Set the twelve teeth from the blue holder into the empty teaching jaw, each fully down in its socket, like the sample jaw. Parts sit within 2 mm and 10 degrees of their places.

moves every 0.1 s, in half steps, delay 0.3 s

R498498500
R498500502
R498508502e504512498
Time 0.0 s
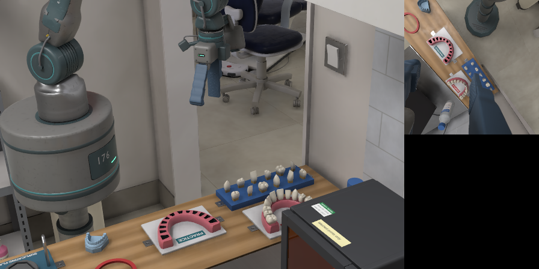C528 R500667621499600500543500590090e422562659

R498518502e504524498
R496528500e502534498
R498534500e504540498
R498544500e506544497
R498552502e508546497
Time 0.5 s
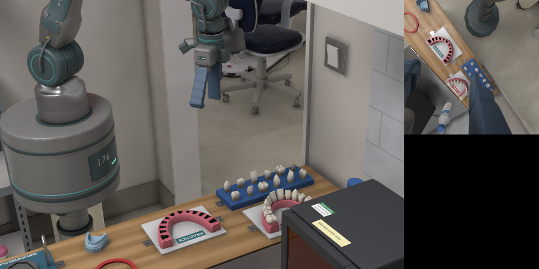C528 R500670622499600500543500590090e422564659

R496546502e506544497
R498538502e504542498
R498536500e504542498
R498536500e504542498
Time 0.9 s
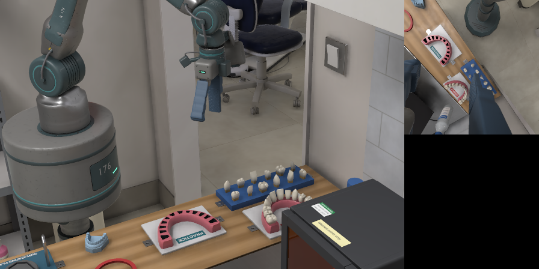C528 R500680621499600500543500590090e423573659

R498538500e504542498
R498538502e504542498
R498540502e504542498
R498538500e504542498
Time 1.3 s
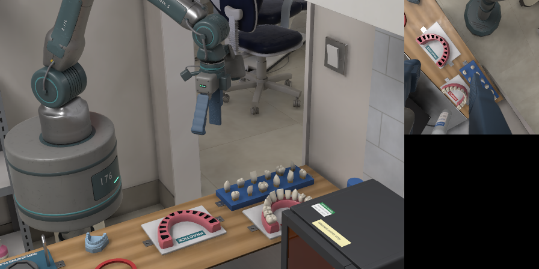C528 R500689621499600500543500590090e423582659

R498536500e502542498
R498536500e502542500
R498538502e504542498
R498538502e504542498
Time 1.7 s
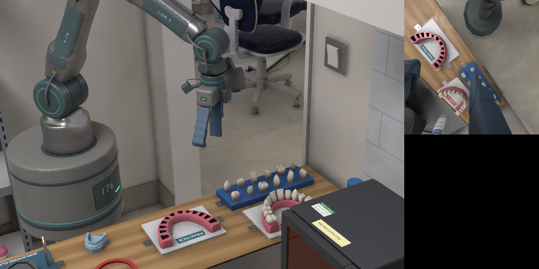C528 R500698622499600500543500590090e423591658

R498538500e502542498
R496536500e502542498
R496536500e502542500
R498540502e504544498
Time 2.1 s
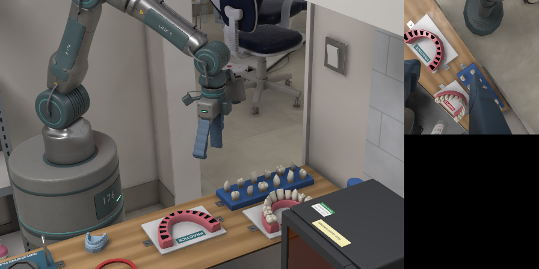C528 R500706622499600500543500590090e423600659

R498542502e504544498
R498538500e504544498
R498534500e502542500
R498530500e502542500
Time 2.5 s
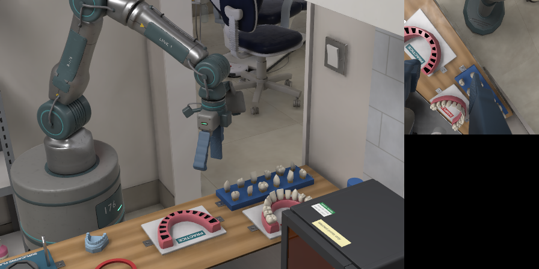C528 R500715622499600500543500590090e423609659

R498524502e500538500
R498514502e502524500
hold
hold
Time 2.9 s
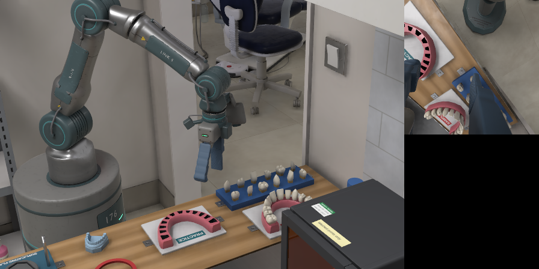C528 R500723621499600500543500590090e422618659

hold
R498500500
hold
R498498500500500498460
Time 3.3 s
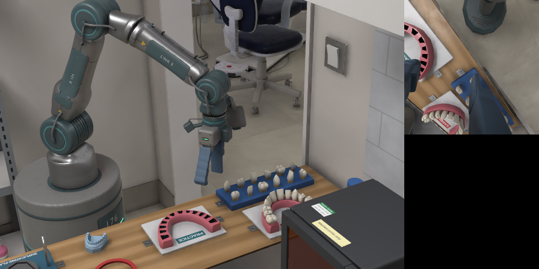C528 R500725622499600500543500590090e422620659

R500494500498504496460
R504488498497512492460
R512478497494530481460
R521472492491550469460
R529472489493568458465
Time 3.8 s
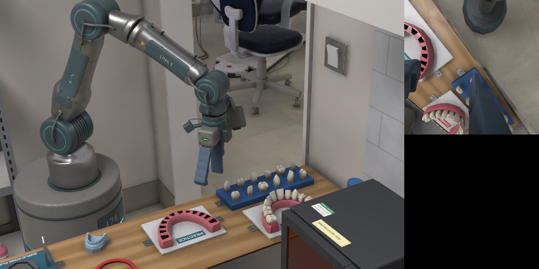C528 R500725621501600500544500590086e421620659

R535482486499582454500
R536490484510588459500
R534496484518588466500
R532498484525588473500
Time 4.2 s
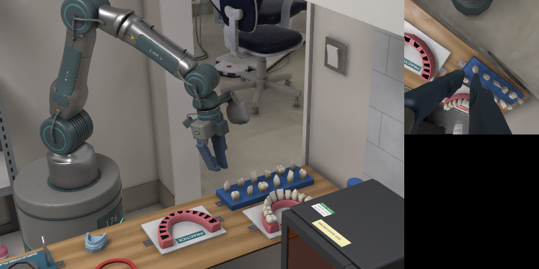C528 R505720620520598491571492570013e414617663

R531498489530588481500
R531498489533588488500
R529498489536588498500
R525500489535588510500
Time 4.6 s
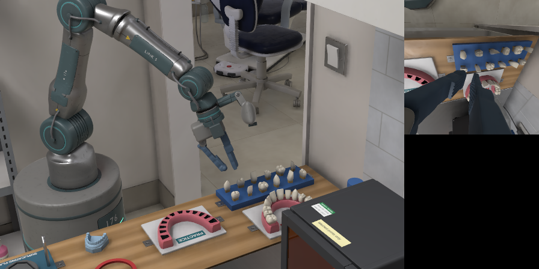C528 R512720616535592483594466509013e413616664

R521500490530584521500
R517500492523572524500
R511498495515556523500
R504498498508534515500
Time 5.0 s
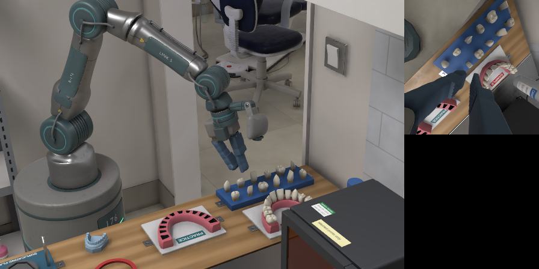C528 R519720614525596486576471442013e423620659

R500498500503516508500
R498496502500506502500
hold
hold
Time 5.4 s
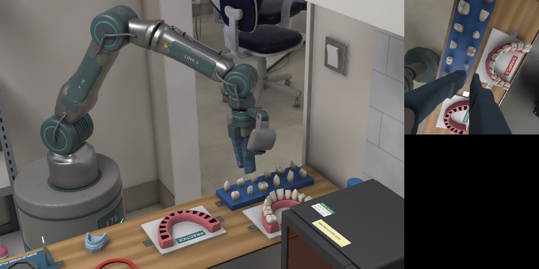C528 R522720612505600492547490412013e435628654

hold
hold
R498498500
hold
hold
R496496500
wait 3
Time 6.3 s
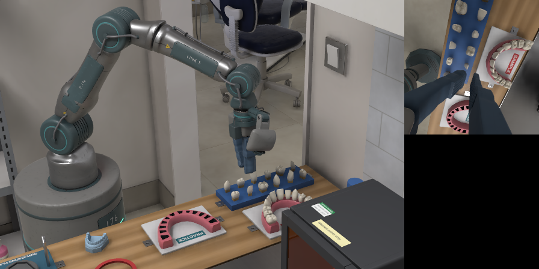C528 R522720612504600492545491411013e436628654

R499510508
R497524512
R499538510
R498544504502500500500
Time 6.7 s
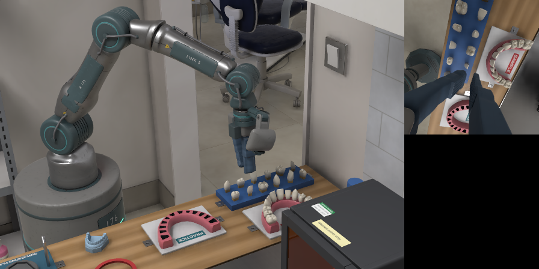C528 R522720612504600492545491411013e436628654

R498550500
R500546496
R500536498
R498526500
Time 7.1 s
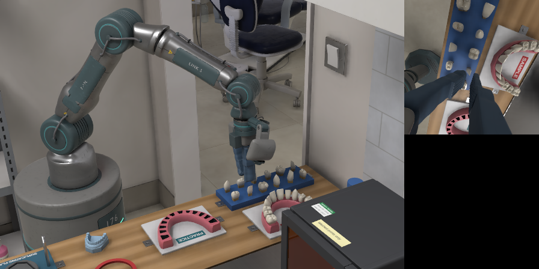C528 R522729614503600493545492411013e437629654

R496518502
R496512504
hold
R498502502
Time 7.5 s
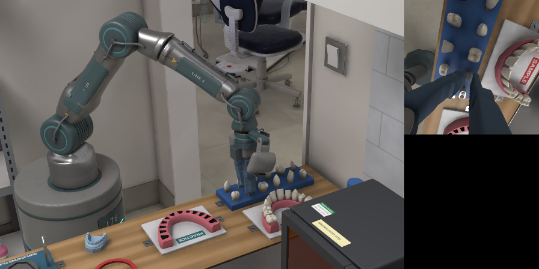C528 R522737613504600493545492411013e440631653

R498500500500500500487
hold
hold
hold
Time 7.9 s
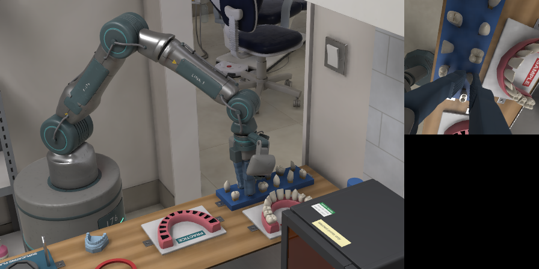C528 R522738614504600493545492411013e441632653

hold
hold
R498488502
R498474502
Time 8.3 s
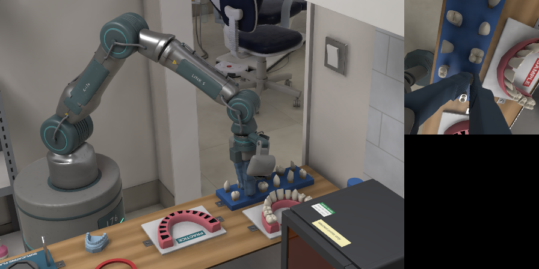C528 R522738614503600493545492411004e441632652

R498446502
R496424500
R496424498498496498500
R492438497497488494500
R483462492493470487500
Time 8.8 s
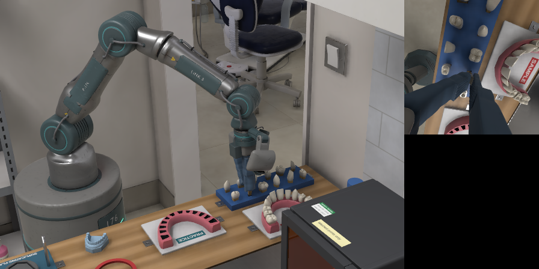C528 R522733614504600493545492411004e439630653

R472482485486448481500
R461494478476426479500
R453496473468412479500
R447496472461404490500
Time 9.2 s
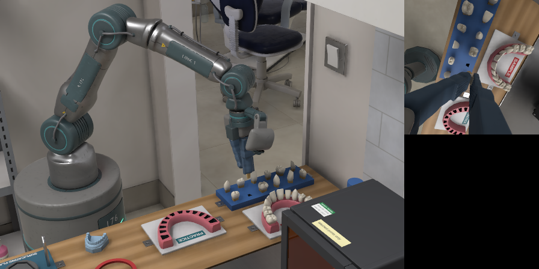C528 R521720613510599491554487417004e431625656

R443496472458404503500
R443498472459404515500
R441498472460404522500
R439498473465404528500
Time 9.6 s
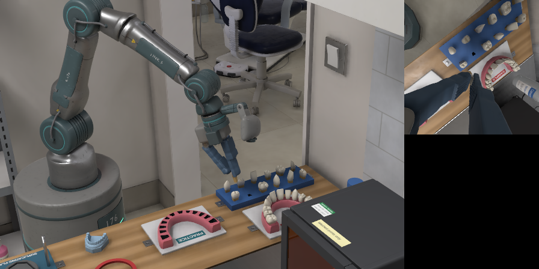C528 R511719607531593482588464470004e415618660

R437498475473404533500
R439504478486406540500
R442508480499408542500
R446512484511414541500
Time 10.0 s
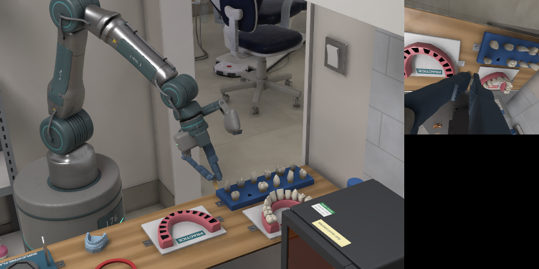C528 R499719601533592479587479545004e407615662

R450516487520422536500
R463520492521444526500
R477520496516466516500
R488518501509484509500
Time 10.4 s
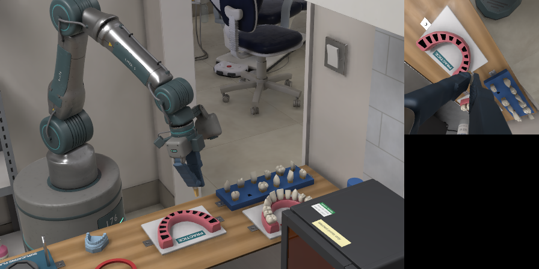C528 R486721597515599494540499592004e410617656

R494514503
R498508502
R500502502
hold
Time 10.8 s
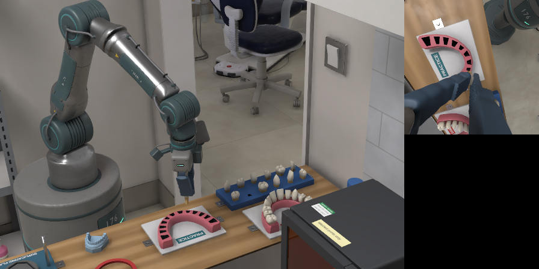C528 R481726595501600509512491599004e416621648

hold
hold
R498498502
hold
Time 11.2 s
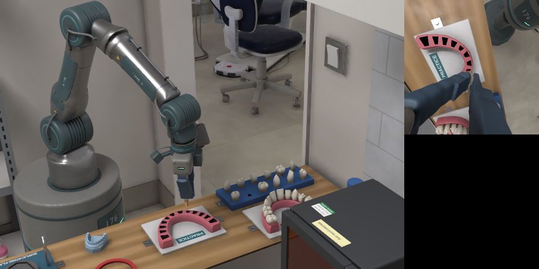C528 R481727595501600509512491599004e417621647

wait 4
R500496504
hold
hold
R498498502
hold
R498500502
R500502502502500500500
R502506502
R500508500502500498500
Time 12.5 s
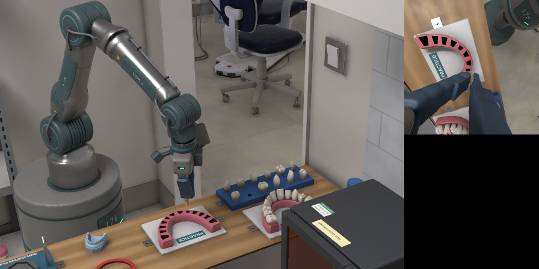C528 R481727595501600509512491599004e417621648

R500512502
R498516502
R498518502
R498520502
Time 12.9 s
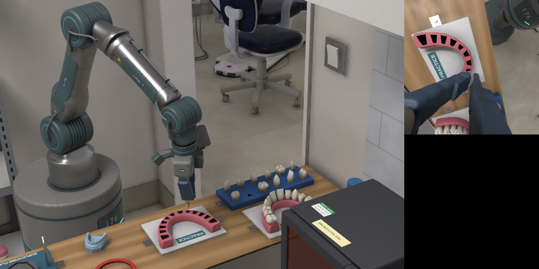C528 R481729595501599510512490599004e417622647

R498518502
R500516502
R500512502
R498510502
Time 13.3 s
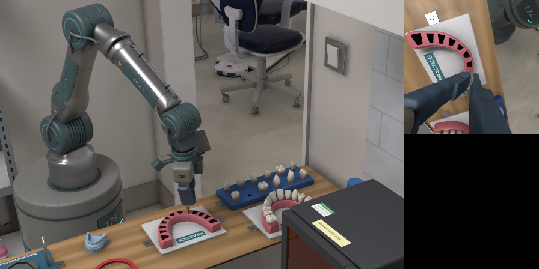C528 R481733595502599510512489599004e418622645

R498508502
hold
R498500502
R498500502
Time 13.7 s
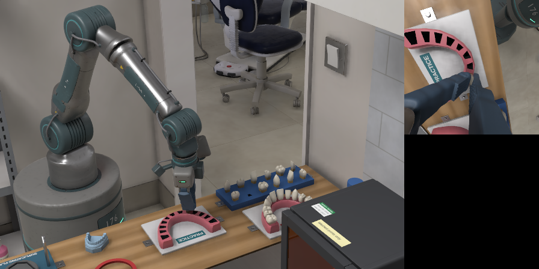C528 R481737595502599510512489599004e420623644

hold
hold
R498500502500500500516
hold
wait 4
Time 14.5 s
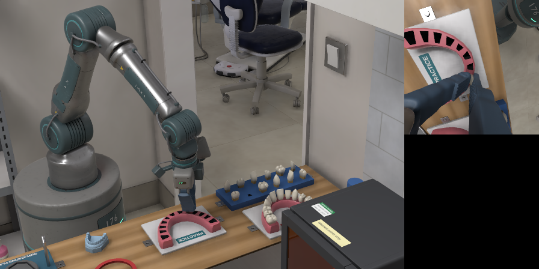C528 R481737595502599510512490599006e420623644

R498494502
R498486504
R498470504
R500450504
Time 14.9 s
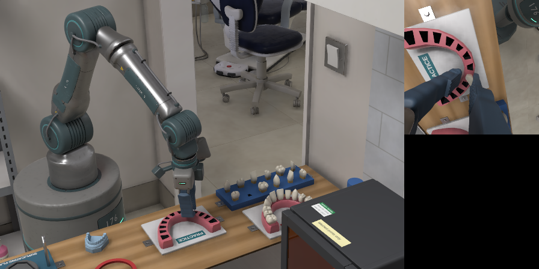C528 R481738595502599510512489599022e420624644

R500442502
R502456504496506498500
R507474505489518493500
R515488510480538482500
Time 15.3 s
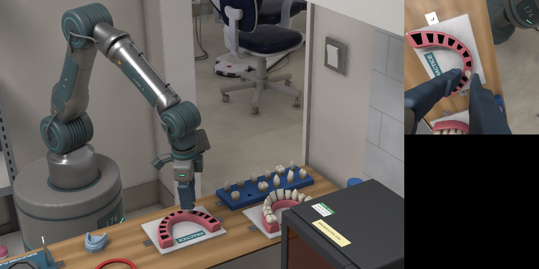C528 R481730596502599510512490599022e418622646

R522494518477558472500
R531496523478574464500
R535496524488584461500
R536496530502588462500
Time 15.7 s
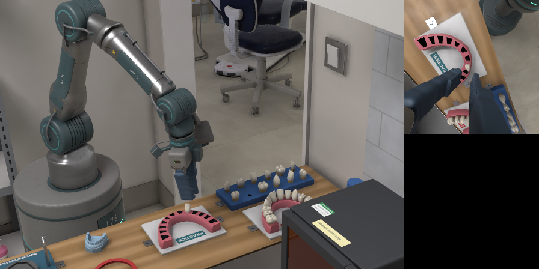C528 R484726597512599498531498595022e413619652

R534496531514588466500
R532496533525586471500
R532498533531584474500
R530500533534584478500
